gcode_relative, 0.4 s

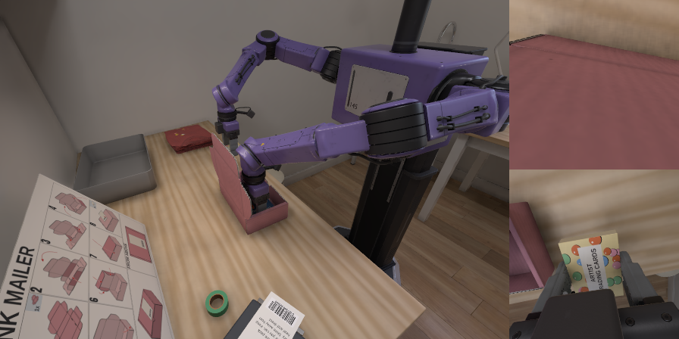R 511 -261 109, 2 0 -100, 7 -100 0, 63. L 518 3 19, 0 0 -100, 8 -100 0, 62. Base. Camera 708 511 550, -29 -77 -57, -92 38 -5

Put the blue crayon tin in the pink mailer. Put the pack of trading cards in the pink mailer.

T1 G91 G1 X0.0 Y0.0 Z0.0 A0.0 B0.0 C0.0 S52.9
T2 G91 G1 X0.1 Y0.5 Z24.1 A0.0 B0.0 C0.0 S72.1
